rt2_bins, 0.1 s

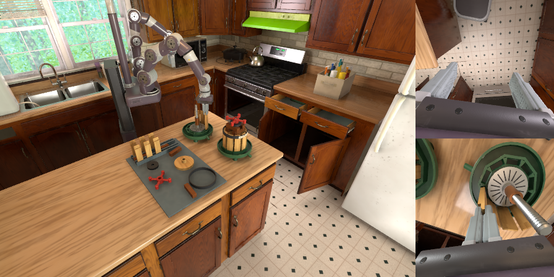R 368 -435 1098, 0 -1 -100, -77 63 0, 5. L 320 187 1272, 0 -1 -100, 1 100 -1, 94. Base. Camera -99 -1649 1777, 30 77 -57, 92 -38 -3

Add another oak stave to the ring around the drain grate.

0 128 128 126 130 128 128 255 128 128 128 128 128 128 0 128 128 128
